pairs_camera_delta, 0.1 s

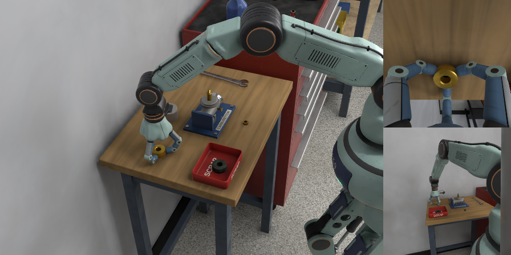R -100 81 1513, 5 75 66, 59 51 -63, 39, tips 0 -30 133, 23 13 132, -23 13 132. Base. Camera 1054, -5 -75 -66

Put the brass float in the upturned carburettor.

position x=+2 y=-19 z=-12 grip=-15 thumb thumb_x=+0 thumb_y=+4 thumb_z=-1 index index_x=-6 index_y=-3 index_z=-3 middle middle_x=+6 middle_y=-3 middle_z=-3 | base forward=+0 left=+0 turn_left=+0.0
